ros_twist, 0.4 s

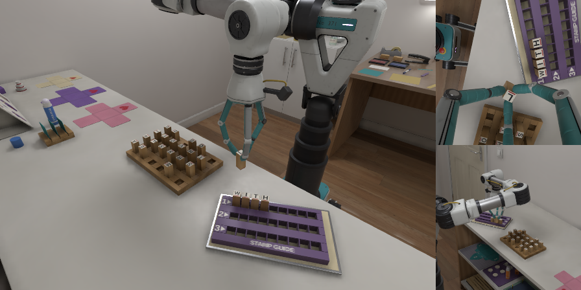R 519 -36 119, 0 0 -100, 95 -32 0, 16, tips 0 -12 199, 13 7 200, -13 7 200. Base. Camera 950 221 477, -66 -51 -56, -61 79 0

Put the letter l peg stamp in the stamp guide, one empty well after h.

twist: {linear: {x: 0.026, y: 0.159, z: 0.000}, angular: {x: 0.00, y: 0.02, z: -1.01}}
gripper: {position: 0.001}
thumb: {thumb_x: 0.000, thumb_y: 0.000, thumb_z: 0.000}
index: {index_x: 0.000, index_y: 0.000, index_z: 0.000}
middle: {middle_x: 0.000, middle_y: 0.000, middle_z: 0.000}
cmd_vel: {linear: {x: 0.000, y: 0.000}, angular: {z: 0.000}}
